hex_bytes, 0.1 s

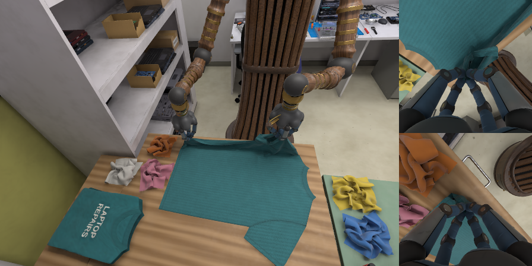R -159 831 728, 1 100 2, 98 0 -19, 1, tips 0 -11 181, 11 1 181, 0 10 182, -14 2 181. L 299 745 618, 1 100 2, -98 0 18, 8, tips 0 16 178, 13 1 180, 1 -11 179, -13 1 178. Base. Camera 1699, -8 74 66, 99 11 0

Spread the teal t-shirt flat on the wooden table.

7BD7FF80880182A7FFFFF80080080080080080080080080080080080087E7FE8277F77DB801FFF800800800800800800800800800800800800800800800
